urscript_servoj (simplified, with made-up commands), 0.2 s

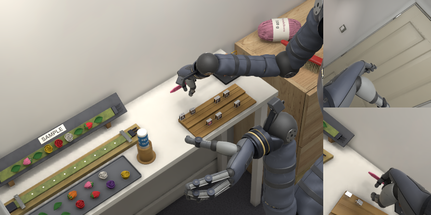R joints 16 17 -15 104 -14 -100 63, 523 -296 100, -1 0 -100, 60 -80 0, 7, tips 16 31 124, 15 63 125, 7 43 69, -10 41 62, -22 40 56. L joints 42 26 10 137 -11 -95 106, 500 420 610, 100 -1 8, -1 -100 6, 96, tips 15 12 123, 21 -106 124, 4 -106 125, -13 -107 122, -28 -104 102. Torso joints 807. Base. Camera 466 1083 1486, 8 -68 -73, -100 -2 -9
right: servoj([0.2739, 0.2899, -0.2700, 1.8134, -0.2502, -1.7453, 1.0919])
right: rq_move(237)
right: set_thumb([0.016, 0.031, 0.124])
right: set_index([0.015, 0.063, 0.125])
right: set_middle([0.007, 0.043, 0.069])
right: set_ring([-0.010, 0.041, 0.062])
right: set_little([-0.022, 0.040, 0.056])
left: servoj([0.7331, 0.4619, 0.1794, 2.3959, -0.1915, -1.6567, 1.8583])
left: rq_move(0)
left: set_thumb([0.015, 0.012, 0.123])
left: set_index([0.021, -0.106, 0.124])
left: set_middle([0.004, -0.106, 0.125])
left: set_ring([-0.013, -0.107, 0.122])
left: set_little([-0.028, -0.104, 0.102])
set_torso([0.807])
set_base([0.000, 0.000, 0.0000])

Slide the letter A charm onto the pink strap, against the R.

right: servoj([0.3084, 0.2227, -0.3430, 1.7064, -0.3041, -1.7034, 1.1601])
right: rq_move(234)
right: set_thumb([0.015, 0.030, 0.125])
right: set_index([0.015, 0.062, 0.125])
right: set_middle([0.006, 0.043, 0.070])
right: set_ring([-0.010, 0.040, 0.064])
right: set_little([-0.021, 0.040, 0.058])
left: servoj([0.7318, 0.4603, 0.1777, 2.3961, -0.1933, -1.6552, 1.8593])
set_base([0.000, 0.000, -0.0002])
